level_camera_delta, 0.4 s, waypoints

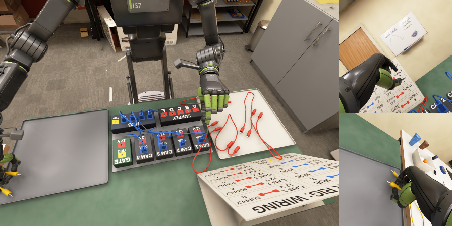R -514 603 136, 0 100 0, -16 0 -99, 2, tips 17 34 106, 18 57 107, 6 44 63, -10 41 57, -21 40 52. L 128 397 255, 0 68 -73, 3 73 68, 12, tips 15 -27 124, 15 -66 125, 6 -43 74, -10 -41 66, -21 -39 59. Base. Camera 625, 4 82 56, 100 -5 0

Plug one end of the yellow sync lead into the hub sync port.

R505500499500509500498t501504499i501495498m500500499r500501499l500500500 L500500500500500500501t500500500i500500500m500500500r500500499l501501499 B500500500
